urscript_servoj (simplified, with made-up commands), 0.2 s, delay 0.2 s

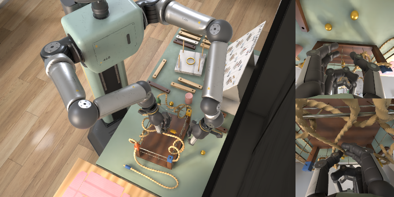R joints 104 12 -116 121 -56 -21 69, 445 36 106, 31 22 -92, -58 81 0, 3, tips 0 -12 146, 23 1 142, 0 9 146, -23 -21 97. L joints 105 18 -129 80 -55 39 -82, 547 109 103, -27 -19 -94, 55 -83 1, 26, tips 0 23 145, 23 -25 146, 0 -21 147, -23 22 97. Torso joints 720. Base. Camera 990 -337 1442, -46 25 -85, 56 83 -6
right: servoj([1.8129, 0.2017, -2.0212, 2.1055, -0.9702, -0.3622, 1.2050])
right: rq_move(248)
right: set_thumb([0.000, -0.012, 0.146])
right: set_index([0.023, 0.001, 0.142])
right: set_middle([0.000, 0.009, 0.146])
right: set_ring([-0.023, -0.021, 0.097])
left: servoj([1.8401, 0.3168, -2.2523, 1.4047, -0.9604, 0.6769, -1.4317])
left: rq_move(202)
left: set_thumb([0.000, 0.023, 0.145])
left: set_index([0.023, -0.025, 0.146])
left: set_middle([0.000, -0.021, 0.147])
left: set_ring([-0.023, 0.022, 0.097])
set_torso([0.720])
set_base([0.000, 0.000, 0.0000])

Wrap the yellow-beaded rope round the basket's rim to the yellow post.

right: servoj([1.8141, 0.2153, -2.0240, 2.1053, -0.9646, -0.3594, 1.1899])
right: rq_move(255)
right: set_thumb([0.000, -0.010, 0.145])
right: set_index([0.023, 0.000, 0.141])
right: set_middle([0.000, 0.004, 0.144])
right: set_ring([-0.023, -0.021, 0.098])
left: servoj([1.8406, 0.3170, -2.2514, 1.4064, -0.9606, 0.6754, -1.4299])
left: set_index([0.023, -0.024, 0.146])
left: set_middle([0.000, -0.022, 0.147])
left: set_ring([-0.023, 0.022, 0.098])
set_base([0.000, 0.000, 0.0001])
